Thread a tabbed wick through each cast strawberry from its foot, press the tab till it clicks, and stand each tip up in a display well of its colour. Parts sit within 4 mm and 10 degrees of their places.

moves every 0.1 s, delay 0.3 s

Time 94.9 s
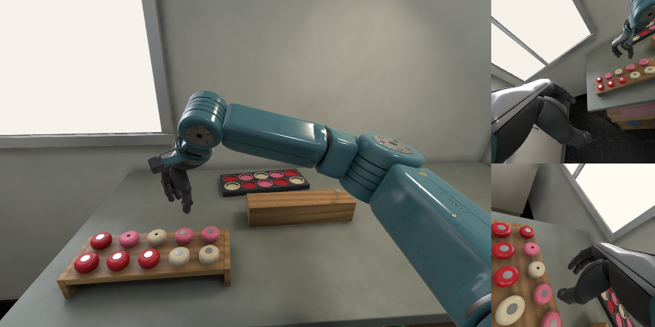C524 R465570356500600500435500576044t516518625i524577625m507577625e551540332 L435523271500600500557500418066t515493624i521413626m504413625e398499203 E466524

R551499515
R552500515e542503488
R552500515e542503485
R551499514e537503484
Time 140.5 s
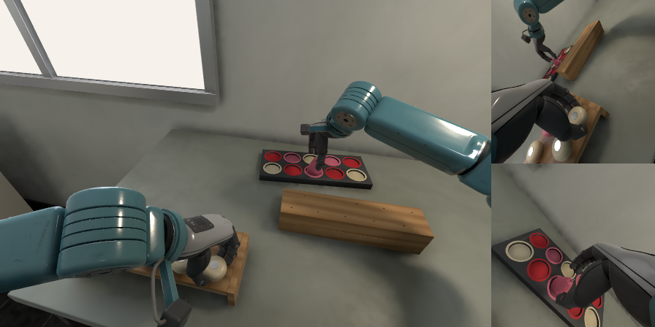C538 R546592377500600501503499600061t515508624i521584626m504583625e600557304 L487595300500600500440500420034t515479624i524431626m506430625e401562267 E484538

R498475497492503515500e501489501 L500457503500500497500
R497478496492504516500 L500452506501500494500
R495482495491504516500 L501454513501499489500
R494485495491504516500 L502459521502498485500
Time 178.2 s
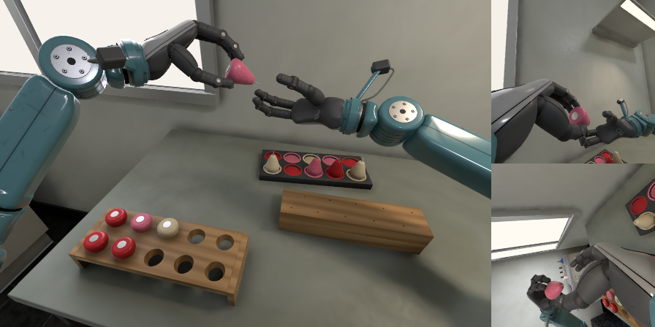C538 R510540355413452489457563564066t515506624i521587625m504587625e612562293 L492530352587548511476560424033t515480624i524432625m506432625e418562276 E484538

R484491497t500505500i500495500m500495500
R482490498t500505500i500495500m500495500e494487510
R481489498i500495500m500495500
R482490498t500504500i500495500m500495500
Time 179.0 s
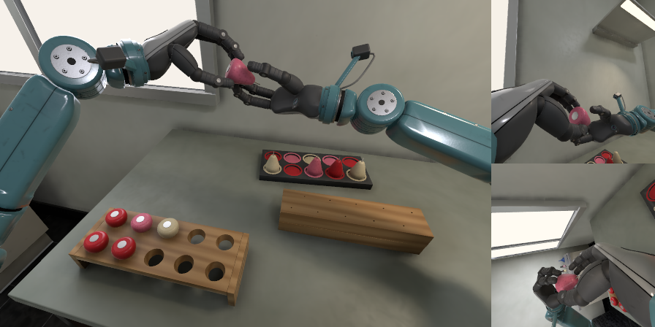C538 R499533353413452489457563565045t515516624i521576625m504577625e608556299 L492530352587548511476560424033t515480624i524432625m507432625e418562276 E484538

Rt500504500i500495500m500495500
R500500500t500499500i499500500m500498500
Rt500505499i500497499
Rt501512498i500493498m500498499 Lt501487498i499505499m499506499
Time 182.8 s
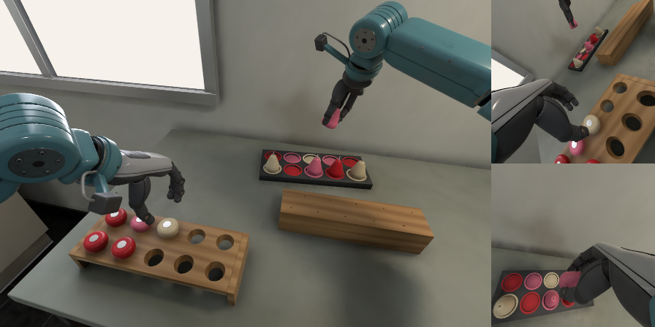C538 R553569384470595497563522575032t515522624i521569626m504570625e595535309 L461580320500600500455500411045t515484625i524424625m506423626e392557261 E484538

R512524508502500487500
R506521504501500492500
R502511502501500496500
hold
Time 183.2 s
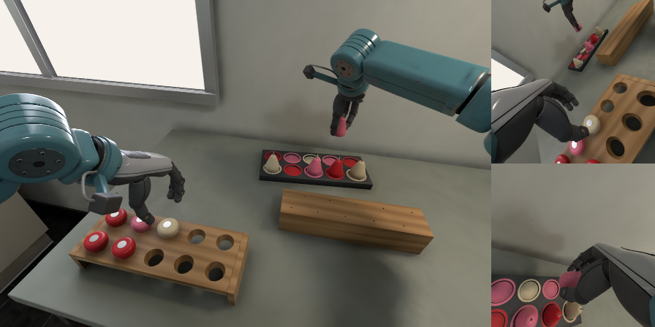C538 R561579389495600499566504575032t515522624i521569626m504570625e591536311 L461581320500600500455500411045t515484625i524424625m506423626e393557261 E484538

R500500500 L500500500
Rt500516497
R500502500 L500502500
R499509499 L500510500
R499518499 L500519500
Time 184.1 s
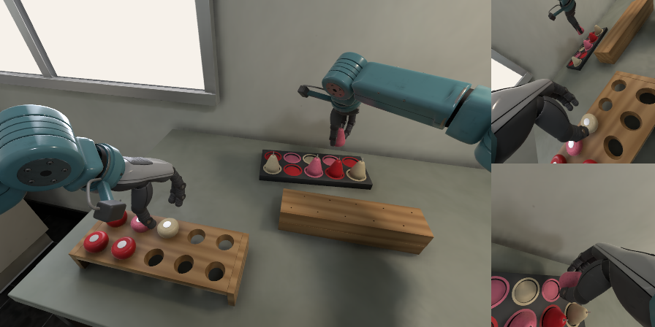C538 R562588390500600500566500575032t514522624i521568626m504570625e590540312 L461585320500600500455500411045t515484625i524424625m506423626e392559260 E484538

R500516500 L500507500
R500509500
R500505500 L500500500
hold
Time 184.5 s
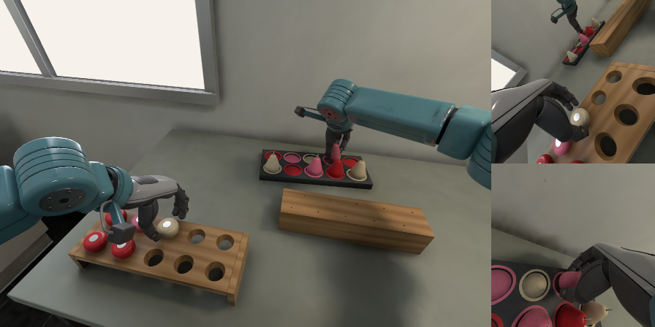C538 R562600389500600500566500575032t514522624i521568626m504570625e590545312 L461593320500600500455500411045t515484625i524424625m506423626e392563258 E484538

hold
hold
R500501500t501508499i500495499m500497499 L500501500t500493500i500505500m500506500
R500500500t501500500i500499500m500499500 L500502501
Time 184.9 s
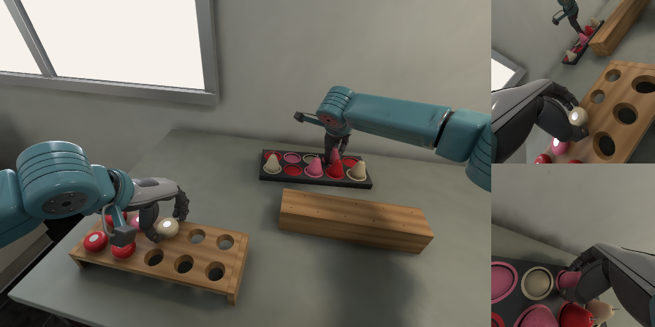C538 R562602389500600500566500575032t514522624i521568626m504570625e589545312 L461594320500600500455500411045t515484625i524424625m506423626e392563258 E484538

Rt500499500i500501500m500501500 L500502501t500494500i500505500m500506500
R500500500t500499500i500502500m500502500 Lt500499500i499505500m500506500
R500498500t500498500i500502500m500503500 Li500505500m500506500
R500494500t500498500i500503500m500503500 Li500505500m500501500
R500482500t500493500i500509500m500508500 Lt500492498i500502499m500502498
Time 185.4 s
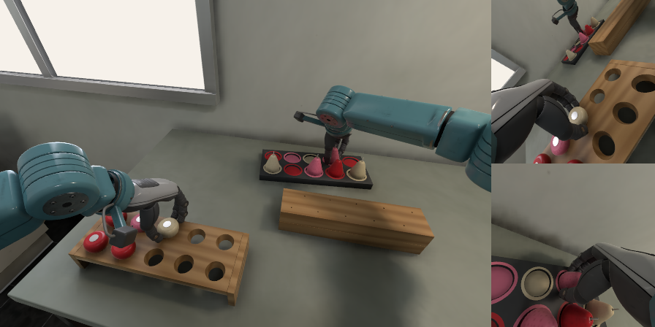C538 R562602389500600500566500575035t514520625i521569626m503570625e589545312 L461595320500600500455500411037t516481625i524428625m506429626e392563258 E484538

R500470500t501488500i500514500m500512500 Lt500485497i499503499m500504498
R500458500t501489500i500514500m501513500 L500495499t501480495i499506498m500507497
R500452499499501502500 L500487500t501482496
R498454497498501507500 L500475500i499508498m500508497
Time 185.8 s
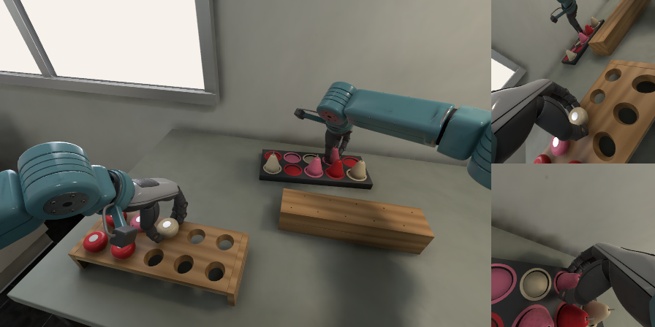C538 R562599389500600500566500575042t514517625i521574626m503575625e590544312 L461595320500600500455500411035t516482625i524432626m506431626e392563258 E484538

R494462494498502513500m500501500e505483496 L500465500
R488471489497502516500 L501454502500500497500
R483479485497502518500 L502449504499500494500
R481486484497503518500 L504449508498500489500
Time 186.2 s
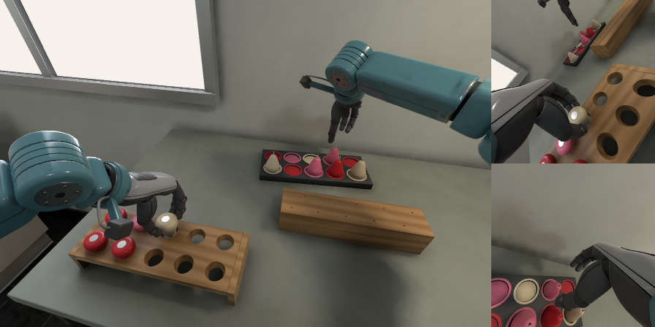C538 R561580389495600499567504575065t515507625i521587626m504587625e591537311 L461589320500600500455500411033t515479624i524431625m507430625e392561259 E484538

R481491484497503518500 L508453512497501484500
R482493485497502518500 L510460515497501481500
R483494486497502518500 L510467516497500481500
R484494486496502518500 L510470516498500481500
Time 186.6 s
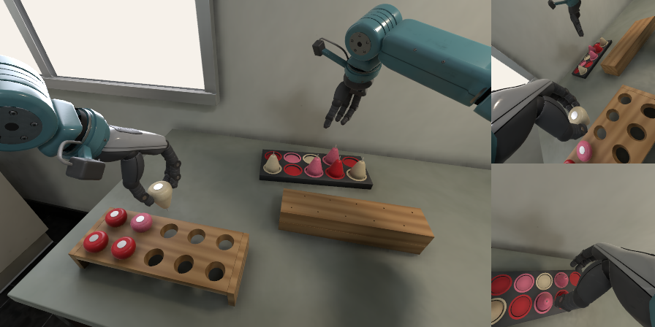C538 R554570383470595496566524571066t515506625i521588626m504587625e594534309 L463568322509600499455503411033t515479624i524431625m507431625e393552263 E484538

R485495487496502519500 L510472516498500481500e508499506
R485495488497502519500 L510472516497500482500
R486496488497502518500 L511470517497501482500
R487497488497502518500 L513467518498501482500
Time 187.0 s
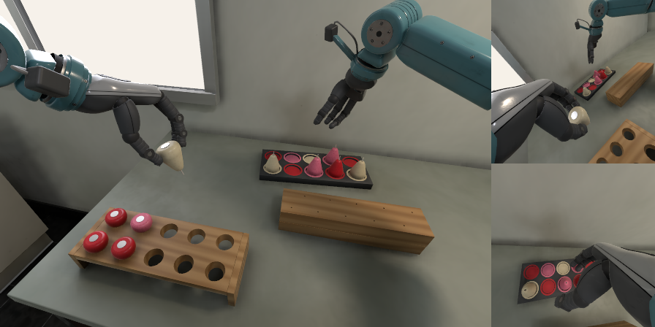C538 R545566376446584493559544568066t515506625i521588626m504587625e599536306 L468552329537593495456513411033t515479624i524431625m507431625e397550266 E484538

R487497489497503518500 L514465519498500483500
R487497489497503518500 L512470516498500488500
R487497489497502519500 L508479511499500492500
R487497489497502519500 L504489506
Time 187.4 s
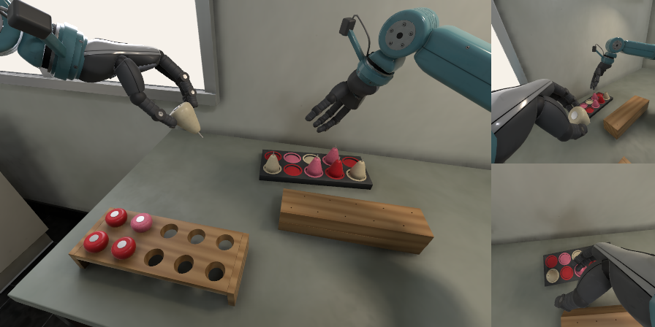C538 R538564371425565491546562563066t515506625i521588626m504587625e605540303 L474539336561579491460521411033t515479624i524431625m507431625e403549270 E484538

R487497489497502518500e512505489
R487497489497502518500
R487497489497502518500
R487497488497502518500
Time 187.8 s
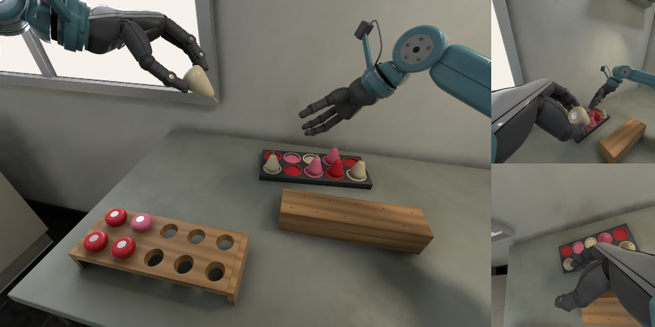C538 R532561366409542492530576558066t515506625i521588626m504587625e610544298 L478529341570570489462524411033t515479624i524431625m507431625e408546274 E484538

R486497488497502518500
R485497488497503518500
R484498488497503518500
R484497488497502519500
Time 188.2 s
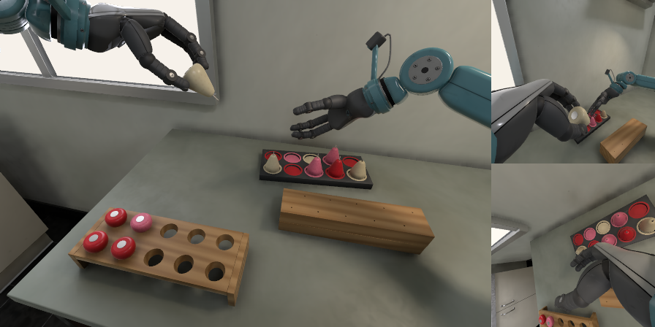C538 R526559361401516494510584554066t515506625i521588626m504587625e615546294 L478528341570570490463524411033t515479624i524431625m507431625e408546274 E484538

R483496487497502519500
R482496486497502518500
R481496485497502518500
R480495485497502518500
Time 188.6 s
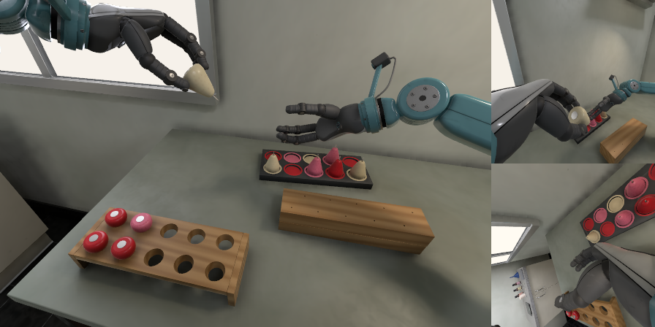C538 R519556355401488497488586549066t515506625i521588626m504587625e618550290 L478528341570570490463524411033t515479624i524431625m507431625e408546274 E484538

R478495484497502518500
R476494483497502518500
R474492482497503518500
R471488483497503518500
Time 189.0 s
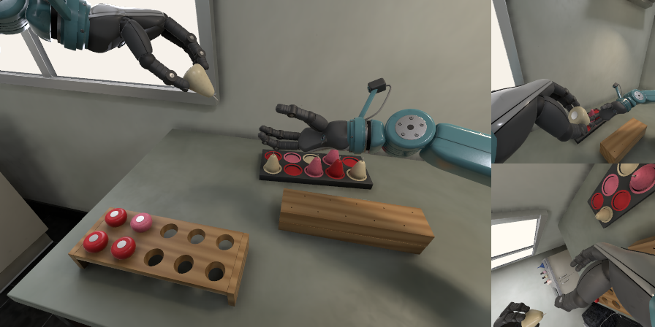C538 R511553349408462502467582546066t515506625i521588626m504587625e618555289 L478528341570570490463524411033t515479624i524431625m507431625e408546274 E484538

R470486486497502517500
R474486492498501512500 Lt502484497
R481487496499501507500
R490491498
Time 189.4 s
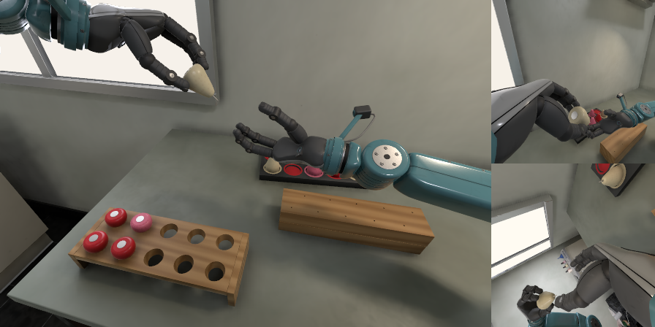C538 R501549342421439508448573544066t515506625i521588626m504587625e613564291 L478528341570570490463524411033t515479624i524431625m507431625e408546274 E484538

hold
hold
hold
R496497501t500502500i500499500m500497500
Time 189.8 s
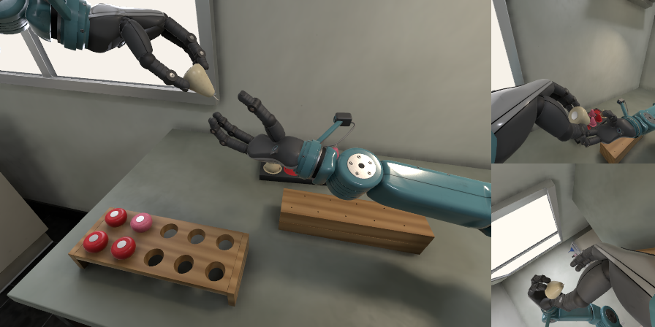C538 R493543339430430511440567543066t515506625i521588626m504587625e607566296 L478528341570570490463524411033t516479624i524431625m507431625e409546274 E484538

R493493501t500504500i500497500m500495500
R489490501m500495500
R487487502t500504500i500497500m500495500
R485485502t500504500i500497500m500495500
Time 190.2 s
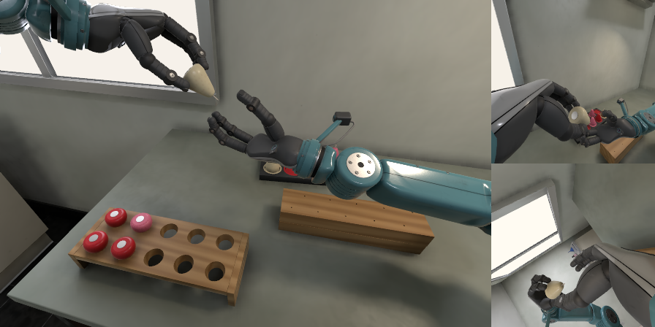C538 R492542340430430511440567543065t515507625i521587626m504586626e606564298 L478528341570570490463524411033t516479624i524431625m507431625e408546274 E484538

R485484502t500504500i500496500m500495500
R486486502t500504500i500496500m500495500e490482511
R488488502t500504500i500496500m500495500e490481510
R492491502t500504500i500495500m500495500e493486507
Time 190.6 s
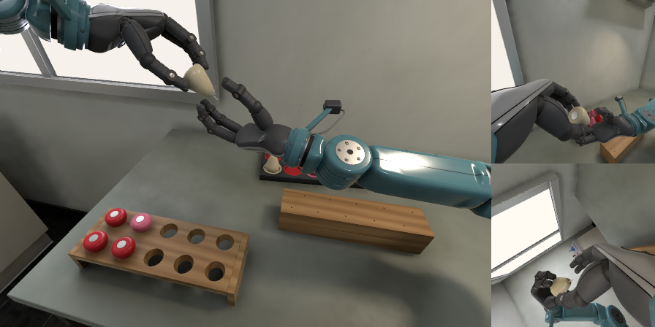C538 R486536340430430511440567543055t515512625i521583626m504580626e601557304 L478528341570570490463524411033t516479624i524431625m507431625e408546274 E484538

R494495501t500504500i500495500m500495500e495492504
R497497500t500504500i500494500m500494500e498496502
Rt500504500i500494500m500494500e501499500
Rt500505500i500493500m500499500
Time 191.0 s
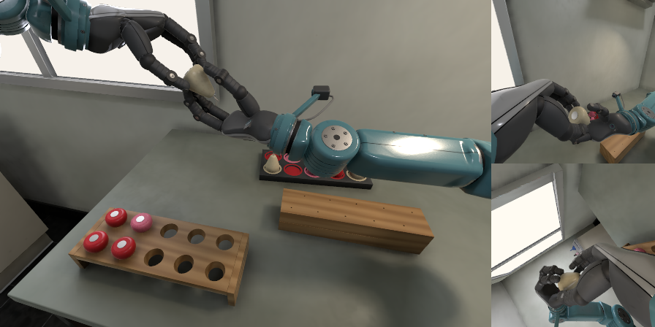C538 R482532341430430511440567543046t515516625i521579626m504574626e598552307 L478529341570570490463524410033t516479624i524431625m507431625e408546274 E484538

Rt500500499i500493500
Ri500493499 Lt500487498i499506499m499506499
Rt500504499i500497499m500497499 Lt500496500i500502500m500502500
R501501500t501511499i500494498m500495499 L498498501t500501500i500499500m500499500
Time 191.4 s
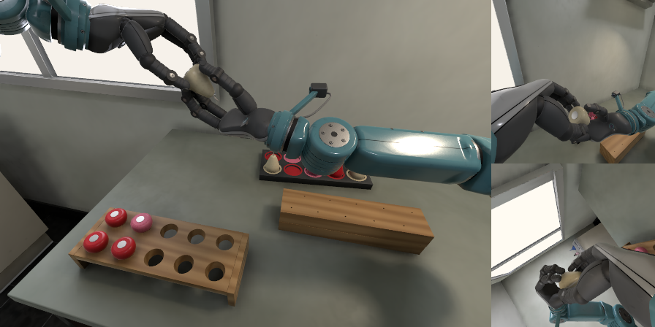C538 R481531341430430511440567543036t515519625i521571626m504570626e598551307 L478529341570570490463524411033t517479624i524431625m507431625e408546274 E484538

R508507500t501514498i500492498m500495498 L492492501t500501500i500499500
R516514500501499499500t501512498 L485488501t500502500i500498500m500498500
R522518504504498496500m500495499 L477493496501501502500t500504500i500494500m500494500
R525519510508496493500i499492498 L471503489502502504500t499503500i500494500m500494500
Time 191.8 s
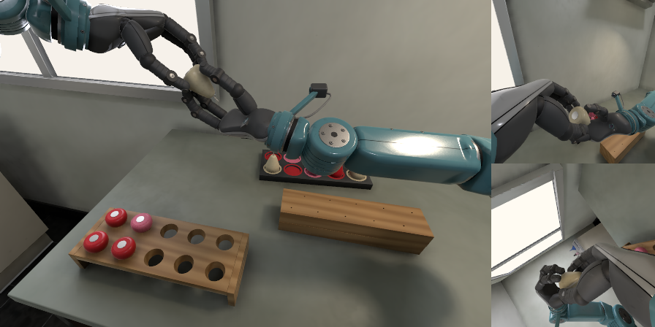C538 R481532341430430511440567543034t515520624i521569625m504570626e598551307 L477528341570570490463524410035t517480625i525430626m507430626e408546274 E484538

R525518515511495490500t501512498 L473520482503505507500m500495500
R524516518512495488500t501513498i499491498 L479532478504507510500i499498500
R522512519512494487500t501515497i500490497m500495498 L484535478505508513500
R520510517512494487500t501516497i500489497m500494498 L486532479506509514500e484509487
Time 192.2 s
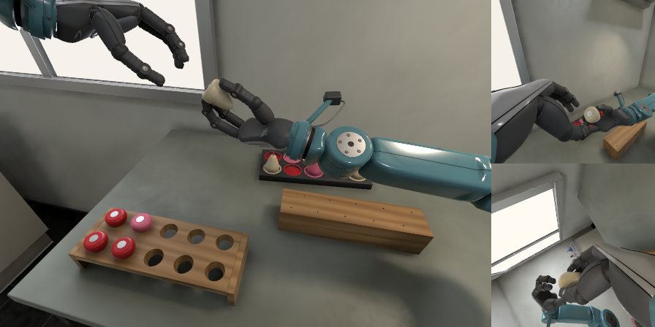C538 R489539343426433504442568545032t515521624i521568625m504569626e604560301 L468526339568572490461525411043t516483625i525425626m507425625e404545272 E484538

R519508516512494488500 L488529482506510514500
R517508515512494488500 L488527483505509514500
R516508514512494488500 L489526484505509514500
R515507513513494488500 L489526484505509514500
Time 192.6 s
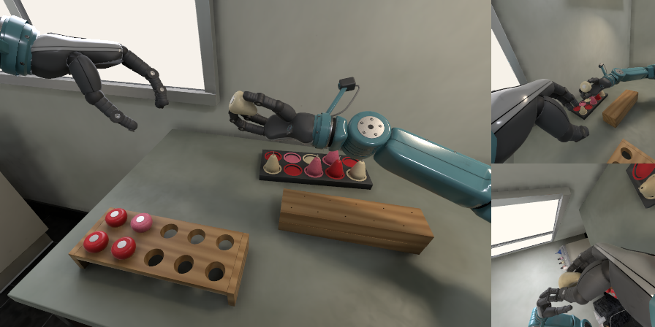C538 R499545350415449487451569553032t515521624i521568625m504569625e606566297 L460541330553584489447523418045t516484625i524424625m507423625e396551266 E484538

R514506512513494487500 L490527483506509514500
R513506512512494487500 L489528482506509514500
R512506511512494487500 L488530480506509514500
R512505511512495487500 L487534480505509513500
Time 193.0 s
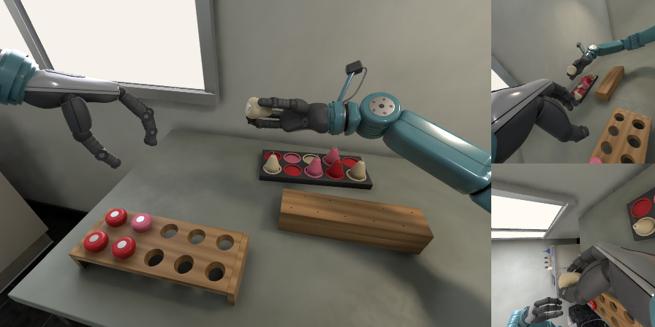C538 R506550356410469471457566562031t515521624i522567625m504569625e605565299 L454553322533594490432516428045t516484625i524424625m507423625e392554261 E484538

R512504511512495488500 L487537481505508512500
R512505511512494488500 L489537483504506510500
R511505510512494487500 L493530488502504507500
R511505510513494487500 L496522494501503504500
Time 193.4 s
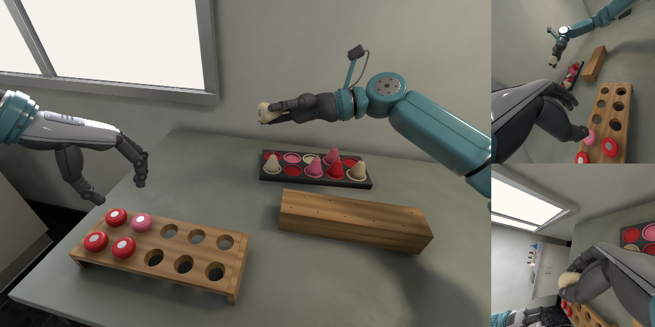C538 R511553361409493459464561571031t515521624i522567625m504569625e602561303 L448566314512599496421507439045t516484625i524424625m507423625e387559255 E484538

R510505510513494487500 L498512498
R510505510512494487500
R510504509512495488500
R510504509512495488500
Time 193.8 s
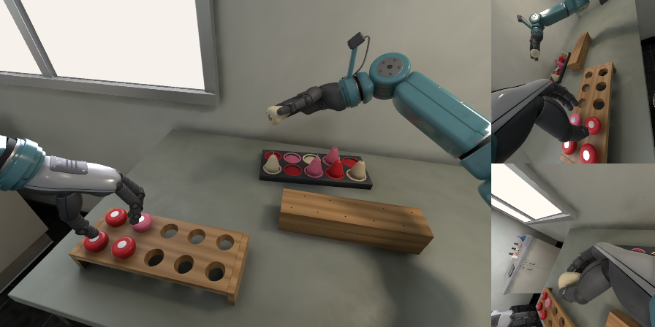C538 R516556365414518452468553578031t515521624i522567625m504569625e598557306 L445580309500600500416500445045t516484625i524424625m507423625e384564248 E484538

R510504509513494487500
R510505509513494487500
R510506509512494487500
R511506509512494487500
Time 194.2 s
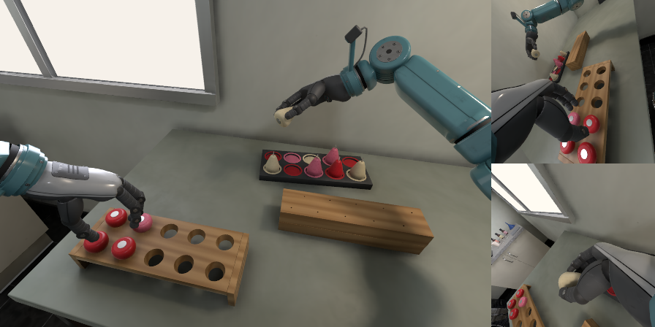C538 R521559369424542451470544585031t515521624i522567625m504569625e594552309 L444581309500600500416500445045t516484625i524424625m507423625e384564248 E484538

R511505509512494488500
R510505509512494488500
R511507510512495487500
R512507510513495487500
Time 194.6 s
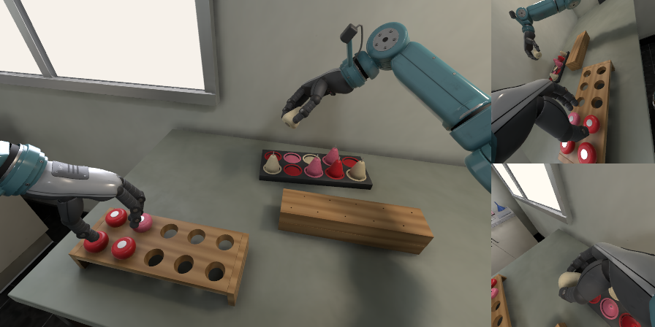C538 R526563373439565455469533589031t515521624i522567625m504569625e591548311 L444581309500600500416500445045t516484625i524424625m507423625e384564248 E484538

R512507510513494488500
R513508511512494488500
R514509512512494487500
R514510512512494487500
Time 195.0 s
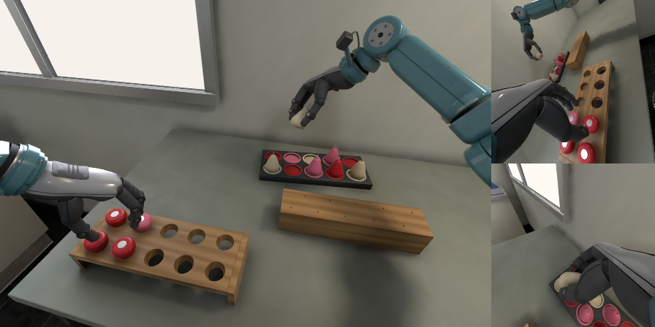C538 R532566378456582464466522592031t515521624i522567625m504569625e590546311 L444581309500600500416500445045t516484625i524424625m507423625e384564248 E484538

R515512512512494488500e506498497
R516515513513494488500 Le498497499
R516518513513494487500
R515521511512495488500
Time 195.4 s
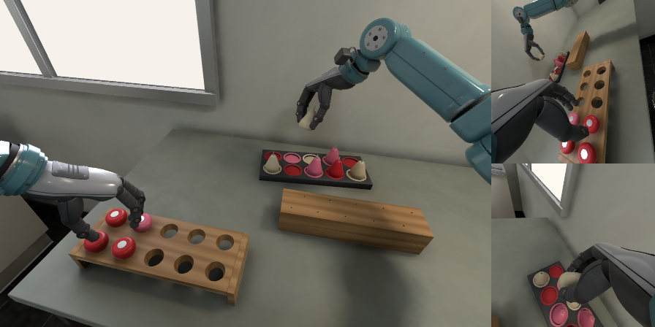C538 R538571383475594477461512591031t515521624i522567625m504569625e591545311 L444581309500600500416500445045t516484625i524424625m507423625e384564248 E484538

R510523508509496491500
R506520505506497494500t500517496i499490498m501494498
R503512502 L500500500
hold
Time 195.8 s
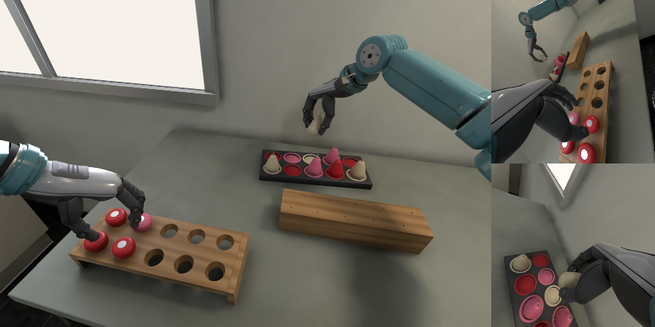C538 R546578390494600495454502589031t515521624i522567625m504569625e594546310 L444581309500600500416500445045t516484625i524424625m507423625e383563248 E484538

hold
hold
hold
R499508499 L500509500
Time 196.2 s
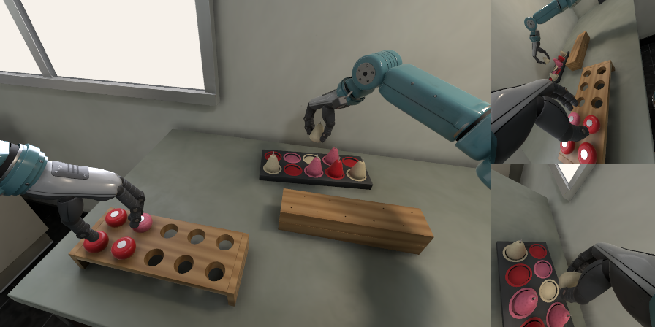C538 R548584391500600500452500588031t514521624i521567626m504569625e595549309 L444581309500600500416500445045t516484625i524424625m507423625e383563248 E484538

R499518499 L499519500
R499528499 L499526500
R499533499t502517496i499490497 L499527500
R499531499 L500522500
R500524500 L500514500
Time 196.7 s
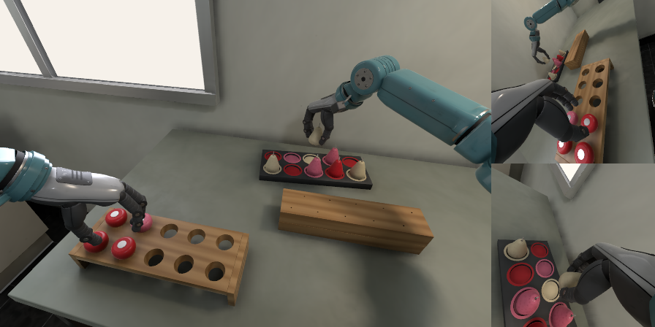C538 R547588391500600500452500588031t514521624i521567626m504569625e595550309 L444585309500600500416500446045t516484625i524424625m507423625e383565246 E484538

R500516500 L500507500
R500509500 L500502500
R500504500
hold
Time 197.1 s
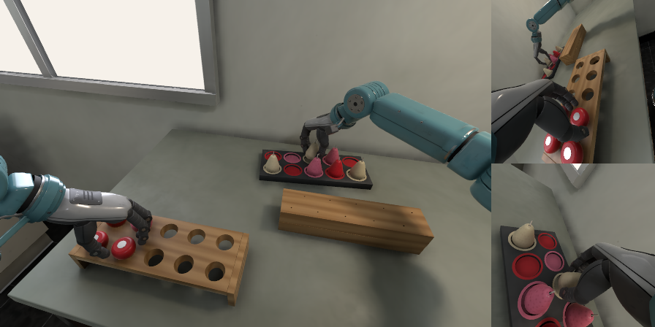C538 R547600390500600500452500588031t514521624i521567625m504569625e595556308 L444594309500600500416500445045t516484625i524424625m507423625e383569244 E484538

hold
Rt502513497i500493498m500496498 L500501500t499496500i500503500m500503500
R500501500t501504499i500498499m500499499 L500502500t499494500i500505500m500505500
R500500500t500499500i500501500m500501500 L500502500i500505500m500505500
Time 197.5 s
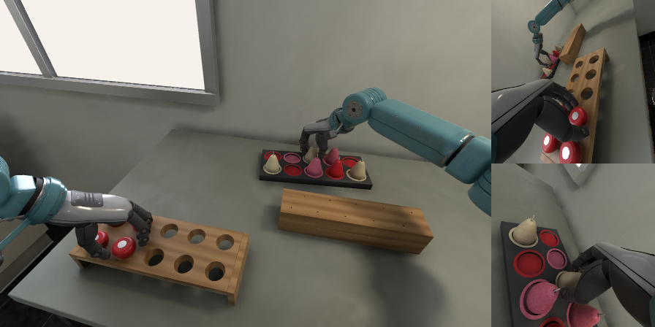C538 R547602391500600500452500588031t515521624i521567625m504569625e595557308 L444594309500600500416500445045t516484625i524424625m507423625e383570244 E484538

Rt500499500i500501500m500501500 Lt500499500i500505500m500505500
R500498500t500498500i500502500m500502500 Li500505500m500505500
R500494500t500498500i500502500m500502500 Li500503500m500505500
R500482500t500495500i500507500m500507500 Lt501493499i500502499m500501499
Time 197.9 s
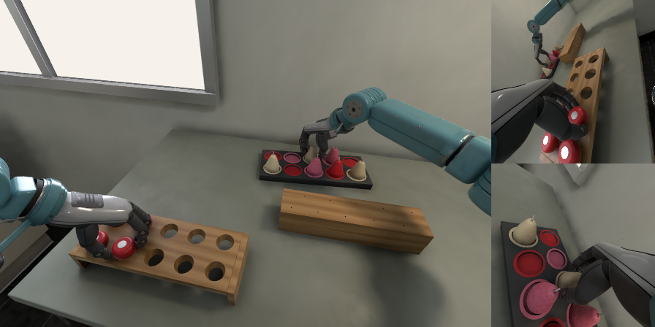C538 R547602391500600500452500588034t515520624i521569625m504570625e595557308 L444595309500600500416500445037t515480625i524428625m507428625e383570243 E484538

R500468500t500490500i500512500m500511500 L500500500t501486497i500504498m500503498
R500456500t500487500i500515500m500515500 L500495500t501481496i499506498m499505497
R500451499499501500500t500491500i500511500e498477504 L500487500i499507499m499506498
R497456498495503505500m500506500 L500474500i499508499m500507498
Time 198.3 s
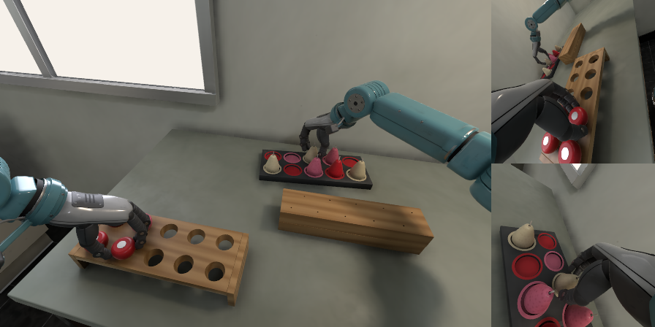C538 R547597391500600500452500588043t515516624i521574625m504575625e595555308 L444595309500600500416500445035t515481625i524430625m507430625e383570243 E484538

R495465495490505510500 L500462501t502485497
R491473491488506512500 L502453503499498497500m500508498
R487479488488507513500 L504448506497496494500
R485485486488507513500 L509450512495494490500
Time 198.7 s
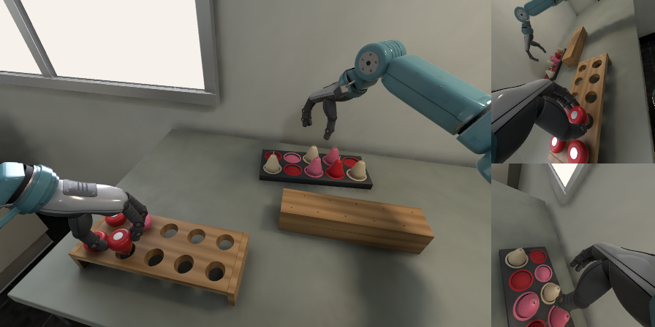C538 R546578390494600495454502589066t515506624i521587626m504587625e594547309 L444587309500600500416500445033t515478624i524430625m506430625e383567245 E484538

R485490486487506513500 L513456518494492486500
R485493486487506513500 L516464521494491485500
R486494487487506513500 L516471522493491485500
R487495487488507513500 L516475521493491484500
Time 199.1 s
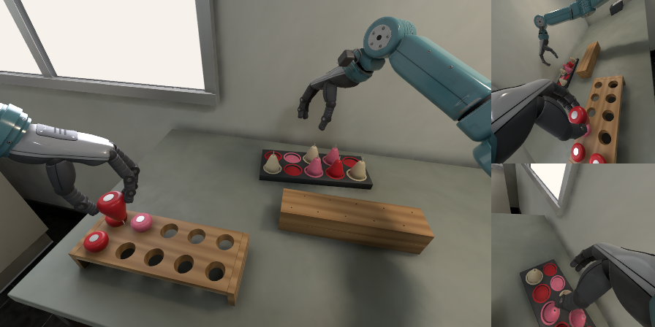C538 R540569384475594479462511592066t515506624i521587626m504587625e592544311 L447565313512599496421507440033t515478624i524430625m506430625e385559253 E484538

R488495488488507513500 L515477520494491484500
R489495488487506514500 L514478518494491484500e509496509
R489496489487506514500 L514477519494491484500
R489496489488507513500 L516476520494491484500
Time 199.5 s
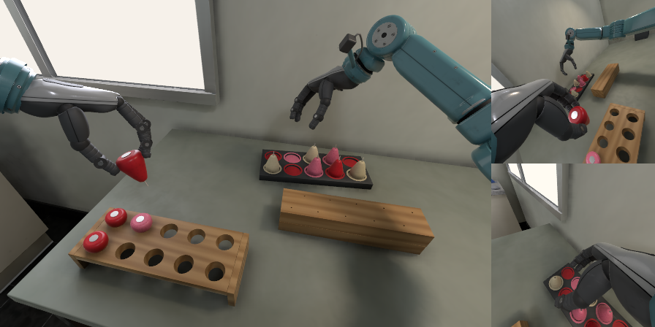C538 R533566377455582465468522592066t515506624i521587626m504587625e592545310 L455552322536593489432517428033t515478624i524430625m506430625e392555261 E484538

R489497489488507513500 L517474521494491485500
R490497489487506513500e508507495 L519471523494491485500
R490497490487506513500e508506494 L520470524494492486500
R490497490488506513500 L518475521496494490500
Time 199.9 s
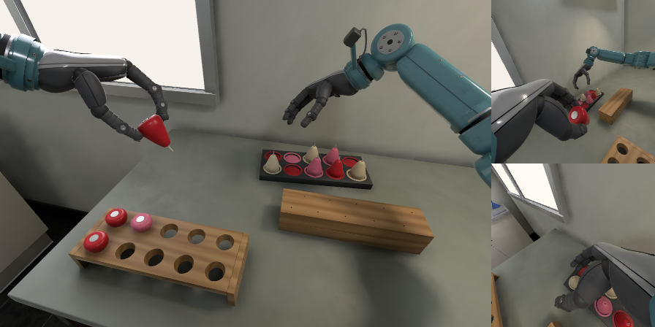C538 R528563372436564456472533590066t515506624i521587626m504587625e594549309 L463542330558580487448524418033t515478624i524430625m506430625e396554265 E484538

R490497489488506513500 L513482514498496494500
R490497489487507513500 L506491507499497497500
R489497489487507514500
R489497489488506514500 L500500500
